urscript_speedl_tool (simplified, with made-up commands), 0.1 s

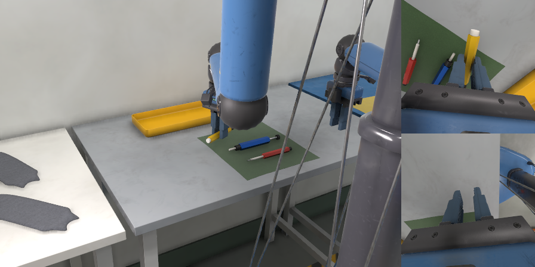R 407 502 1098, 0 100 0, 47 0 -88, 24. L 55 514 1063, -1 100 0, -78 -1 63, 17. Base. Camera 574, 0 44 90, 100 0 0

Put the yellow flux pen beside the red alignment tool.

right: speedl(in_tool([0.000, 0.000, 0.000, 0.00, 0.00, 0.00]), a=5)
right: rq_move(191)
left: speedl(in_tool([-0.167, -0.201, 0.008, 0.01, -0.01, 0.96]), a=5)
left: rq_move(255)
set_base([0.000, 0.000, 0.00])
